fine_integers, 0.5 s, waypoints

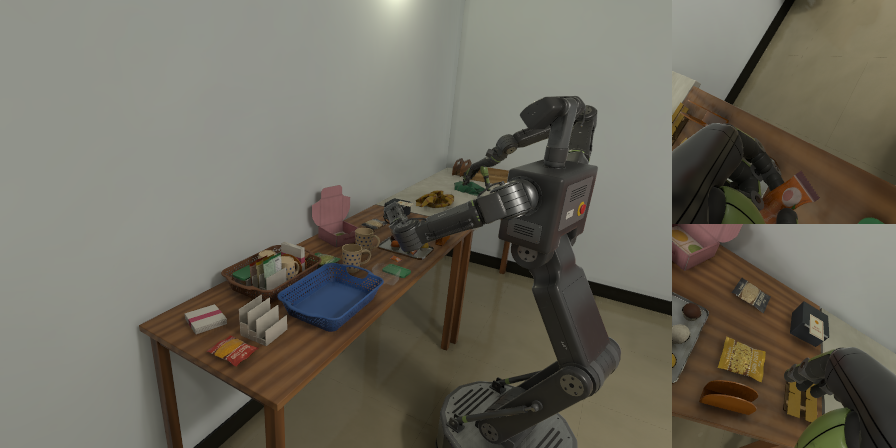R 434 -270 314, 0 0 -100, 100 0 0, 96, tips 15 -12 123, 21 106 124, 4 106 125, -13 107 122, -28 104 102. L 492 75 73, 10 -3 -99, 25 97 0, 3, tips 18 -33 107, 18 -58 107, 6 -45 64, -10 -41 58, -22 -41 52. Base. Camera -528 1414 830, 69 -62 -36, -66 -75 2
43388,-27033,31424,-22184,-22183,-1,9600,1496,-1204,12306,2111,10565,12424,396,10633,12532,-1254,10669,12163,-2814,10436,10223,49219,7473,7349,3853,30166,-252,341,1762,-3294,10657,1838,-5813,10730,630,-4458,6426,-1000,-4141,5771,-2177,-4113,5222,0,0,0

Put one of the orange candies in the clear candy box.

43310,-26865,31505,-22198,-22197,11,9600,1492,-1200,12307,2113,10562,12425,393,10631,12533,-1256,10666,12164,-2816,10434,10224,50741,19713,13142,-465,25613,-1098,4,1774,-3479,10522,1865,-5473,10598,628,-4480,6486,-1052,-4100,5839,-2141,-4119,5204,8,9,-3
